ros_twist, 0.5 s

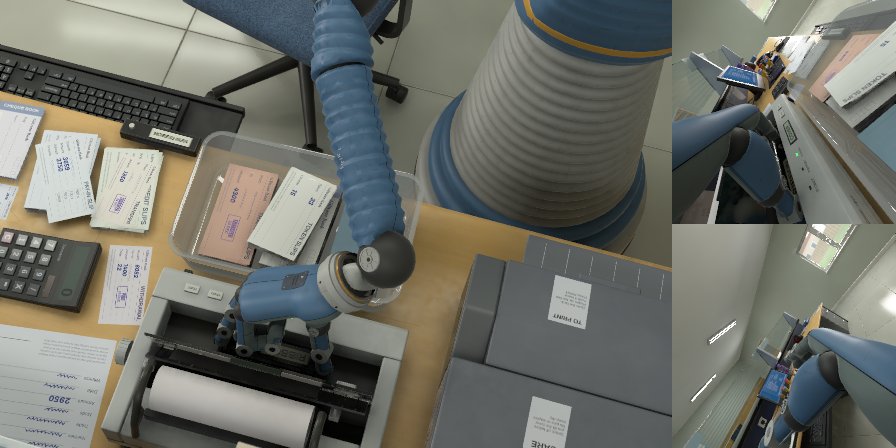R 683 -79 1098, -9 99 8, 100 9 3, 154, tips 26 -17 196, 37 167 199, 7 168 200, -22 168 194. L 407 907 828, 2 36 -93, -100 -1 -3, 102, tips 26 14 197, 26 -158 200, 10 -70 110, -18 -66 98. Camera 198 1453 2350, 10 -46 -88, -96 -27 3

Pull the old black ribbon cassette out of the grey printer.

right_twist: {linear: {x: -0.001, y: 0.000, z: 0.000}, angular: {x: 0.00, y: 0.00, z: 0.00}}
right_gripper: {position: 0.154}
right_thumb: {thumb_x: 0.000, thumb_y: 0.000, thumb_z: 0.000}
right_index: {index_x: 0.000, index_y: 0.000, index_z: 0.000}
right_middle: {middle_x: 0.000, middle_y: 0.000, middle_z: 0.000}
right_ring: {ring_x: 0.000, ring_y: 0.000, ring_z: 0.000}
left_twist: {linear: {x: -0.004, y: 0.001, z: 0.022}, angular: {x: 0.00, y: -0.18, z: 0.00}}
left_gripper: {position: 0.086}
left_thumb: {thumb_x: -0.001, thumb_y: -0.010, thumb_z: 0.002}
left_index: {index_x: -0.001, index_y: 0.011, index_z: 0.001}
left_middle: {middle_x: 0.002, middle_y: -0.002, middle_z: -0.010}
left_ring: {ring_x: 0.000, ring_y: -0.004, ring_z: -0.010}
